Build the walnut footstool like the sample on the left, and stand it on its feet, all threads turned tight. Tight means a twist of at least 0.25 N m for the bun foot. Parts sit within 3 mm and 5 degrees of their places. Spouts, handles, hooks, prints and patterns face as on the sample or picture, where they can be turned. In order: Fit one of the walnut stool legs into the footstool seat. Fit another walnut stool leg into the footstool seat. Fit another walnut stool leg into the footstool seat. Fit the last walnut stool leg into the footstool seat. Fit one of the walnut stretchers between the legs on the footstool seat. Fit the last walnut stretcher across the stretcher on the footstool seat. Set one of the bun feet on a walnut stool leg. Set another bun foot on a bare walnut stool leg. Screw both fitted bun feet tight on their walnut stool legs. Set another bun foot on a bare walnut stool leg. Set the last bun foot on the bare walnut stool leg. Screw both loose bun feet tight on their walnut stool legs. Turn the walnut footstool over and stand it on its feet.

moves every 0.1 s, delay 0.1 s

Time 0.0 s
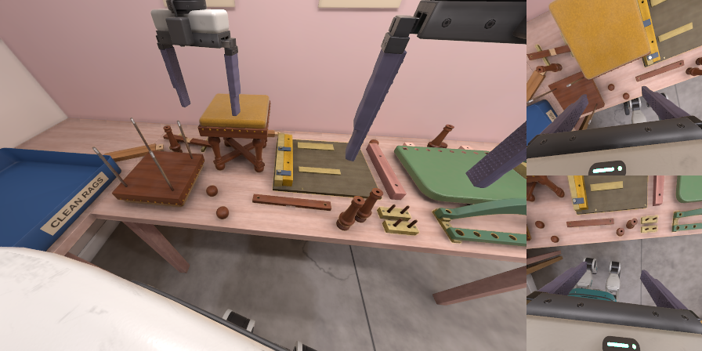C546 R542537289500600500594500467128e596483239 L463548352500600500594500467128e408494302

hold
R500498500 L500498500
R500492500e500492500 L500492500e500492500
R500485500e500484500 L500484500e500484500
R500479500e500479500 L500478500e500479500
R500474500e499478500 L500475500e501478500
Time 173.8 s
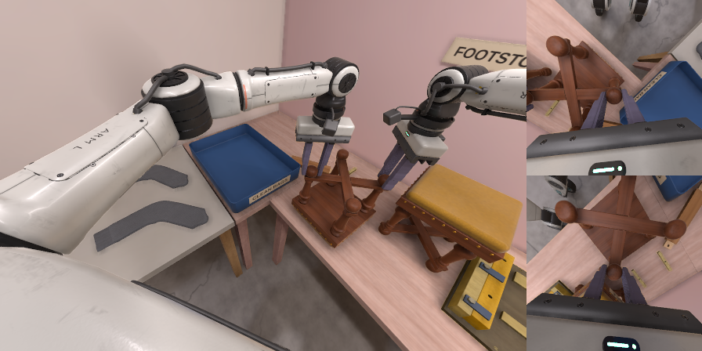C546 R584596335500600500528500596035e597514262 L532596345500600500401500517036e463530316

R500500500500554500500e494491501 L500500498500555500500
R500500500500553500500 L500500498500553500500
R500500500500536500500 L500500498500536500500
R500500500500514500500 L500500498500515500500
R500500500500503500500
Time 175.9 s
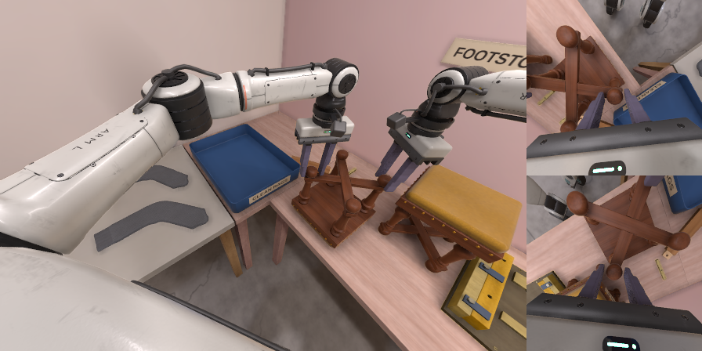C546 R584596335500600500490500599046e598515262 L533596344501600499402501478047e463530316

R500500500500445499500 L500500500500445500500
R500500500500445500500 L500500500500445500500
R500501500500446500500e501503500 L500500500500446500500e501496500
R500500501500446500500 L500500500499446500500
R499499501500445500500 L500499500499445500500
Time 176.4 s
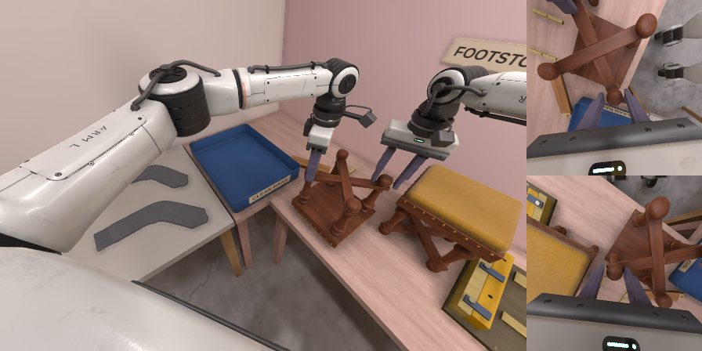C546 R584595335500600500405500532046e599518262 L533596344501600500478500402047e462528316

R500500500500445500500 L500500499500445501500
R500500500500446500500 L500500499500446501500e501496499
R500501499500446500500 L500500500500446500500
R500500500500446500500 L500500500500445500500
R500500500500445500500 L500501500500445500500e500496499
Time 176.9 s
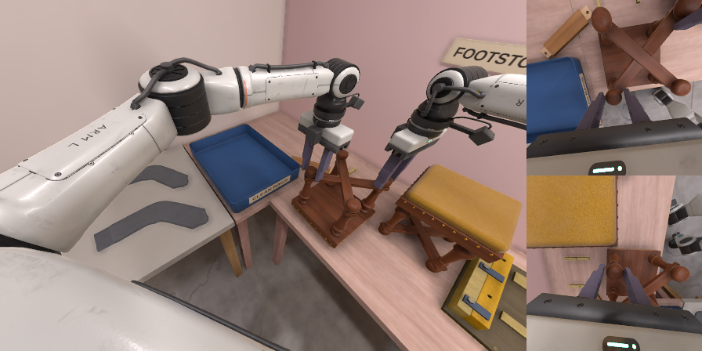C546 R584596335500600500418500443046e600521262 L533596344500600500566500425047e463528316

R500500500500445500500 L500500500500446500500
R500500500500446500500 L500499500500446500500
R500500500500446500500e501500498 L500500500500445499500
R500500500500445500500 L500500500500445499500
R500500500500445500500 L499500500500445500500e500497500
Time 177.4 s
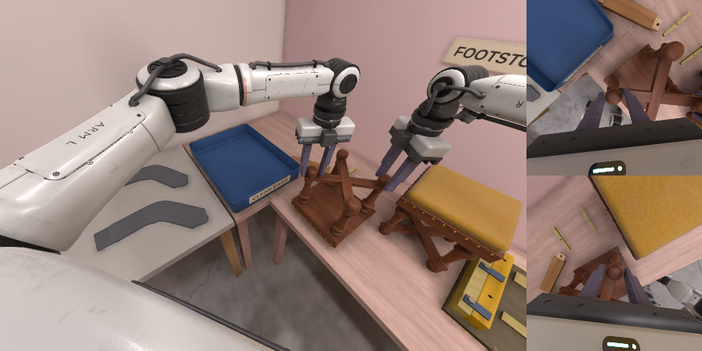C546 R584596335500600500507500400046e600522262 L533596344500600500598500518047e463526316

R500500500500446499500 L500500500499446500500
R500500500500446500500 L501500500500446500500e502497499
R500500500500445500500 L500500500500445500500
R501500500500446500500 L500500500500445500500e500495499
R500500500500447500460 L500500500500447500460
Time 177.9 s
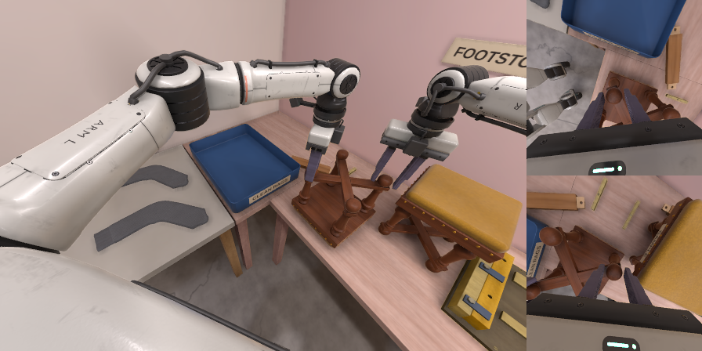C546 R584596335500600500589500455046e601524262 L533596344500600500534500594047e463525316

R500500500500464500460 L500500500500464500460
R500500500500486500460 L500500500500486500460
hold
L500500500500500500461
R500501500500500499490
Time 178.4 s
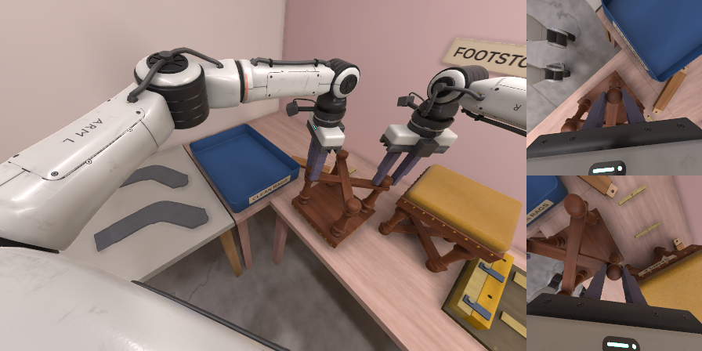C546 R584596335500600500600500496035e601525262 L533596344500600500492500600036e463524315

R500501500500501500490 L500500500500502500500
R500501500500519500490 L500500500500519500500
R500501500500541500500 L500500500500540500500e498501500
R500501500500552500500 L500500500500552500500
R500501500500554500500e499495500 L500500500500554500500
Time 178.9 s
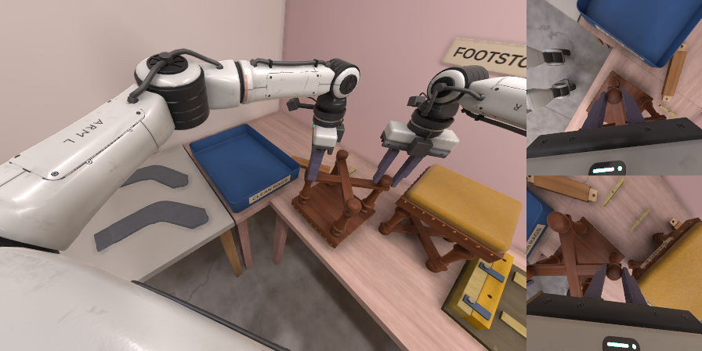C546 R584596335500600500590500457035e601525262 L533596344500600500532500595036e463525315

R500501500500554500500 L500500501500554500500
R500501500500554500500 L500500501500555500500e499501500
R500501500500555500500 L500500501500555500500
R500501500500555500500 L500500501500555500500
R500501500500555500500 L501500501500554500500e500502500
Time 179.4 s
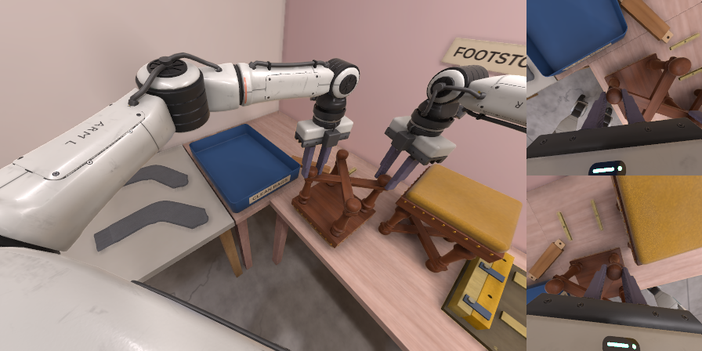C546 R584596335500600500509500400035e601523262 L532596344500600500598500521036e463526316

R500501500500555500500 L501500501500554500500
R500501500500554500500 L501500501500555500500
R500501500500554501500e498494500 L501500500500555500500e501502501
R500501500500555501500 L502500500500555500500
R500501500500555500500 L502500500500555500500e501499499
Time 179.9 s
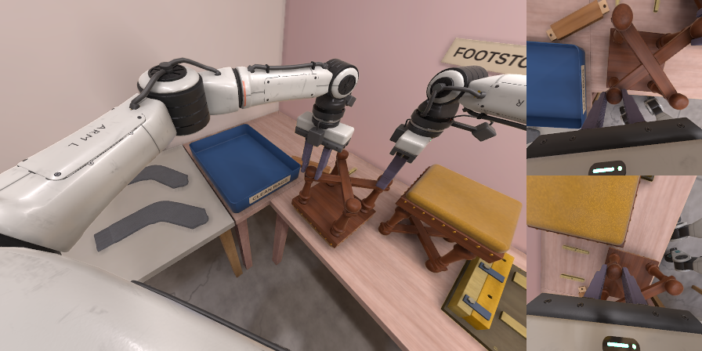C546 R584596335500600500419500441035e600521262 L532596344500600500568500427036e462528316

R500501500500554500500 L502500500500554500500
R500501500500554500500 L502500499500554500500
R500501500500555500500 L502500499500555500500
R500501500500555500500 L502500499500555500500e502501500
R500501500501555500500 L502500498500555500500
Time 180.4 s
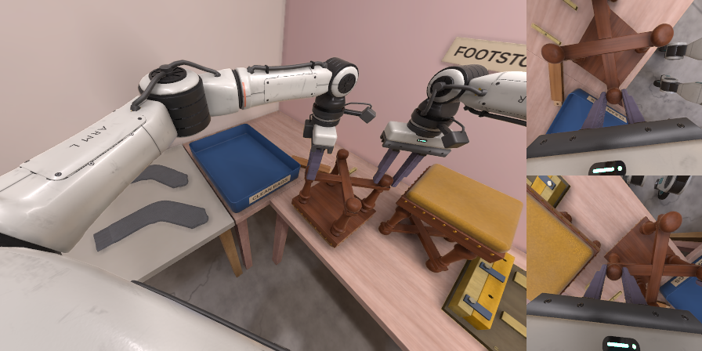C546 R584595335500600500408501539035e599518262 L532596344500600500472500404036e462529316

R500501500501555500500 L502500498500555500500
R500501500500554501500e497493500 L502500498500555500500e501500499
R500501500500554501500 L502500498500555500500
R500501500501555500500 L502500498500555500500
R500501500501555500500 L502500498500555500500e502500500
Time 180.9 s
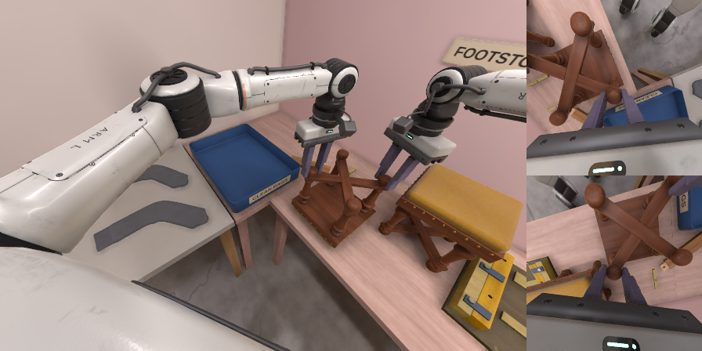C546 R584596335500600500487500599035e598515262 L532596344500600500403500475036e462529316

R500501500501555501500 L501500498500555500500
R500501500501554500500 L501500498500555500500
R500501500500554500500 L501500498500555500500
R500501500500553500500 L501500498500553500500e502500500
R500501500500536500500 L500500499500536500500
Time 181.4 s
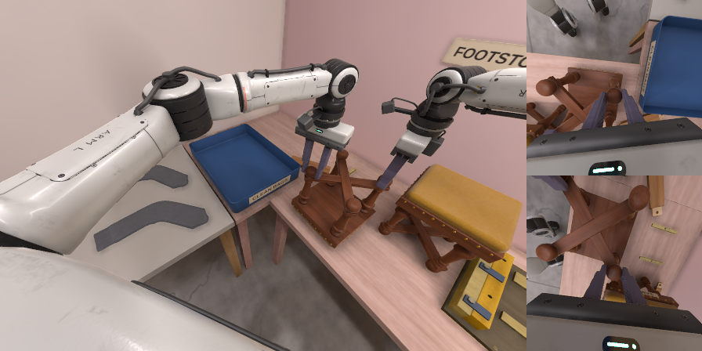C546 R584596335500600500578500562035e596513262 L533596344501600500429500571036e463531316

R500501500500514500500 L500500499500515500500
R500501500500503500500
hold
R500501500500500500511 L500500499500499500511
hold
